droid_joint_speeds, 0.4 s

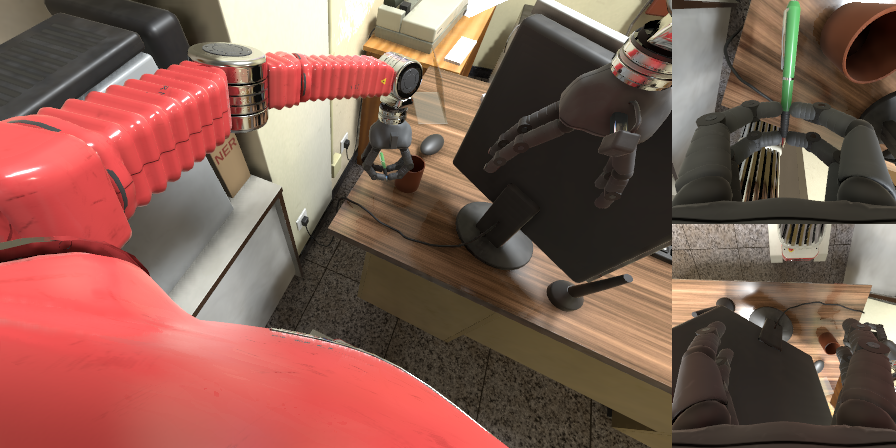R joints 91 36 -82 108 93 -98 -18, 454 -128 366, 0 0 -100, 0 100 0, 126, tips 18 -74 147, 18 74 147, -18 74 147, -18 -74 147. L joints 71 17 -89 53 -88 82 -28, 562 120 114, -23 -12 -96, 46 -89 0, 6, tips 18 13 130, 18 -10 130, -18 -10 130, -18 10 130. Torso joints 581. Camera 76 28 690, 46 22 -86, 42 -91 0

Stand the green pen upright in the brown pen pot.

[0.00, 0.00, 0.00, 0.00, 0.00, 0.00, 0.00, 0.00, 0.000, 0.000, 0.000, 0.000, 0.000, 0.000, 0.000, 0.000, 0.000, 0.000, 0.000, 0.000, -0.03, -0.09, 0.28, -0.46, 0.41, 0.14, 0.34, 0.98, 0.000, 0.000, 0.000, 0.000, 0.000, 0.000, 0.000, 0.000, 0.000, 0.000, 0.000, 0.000, 0.000]
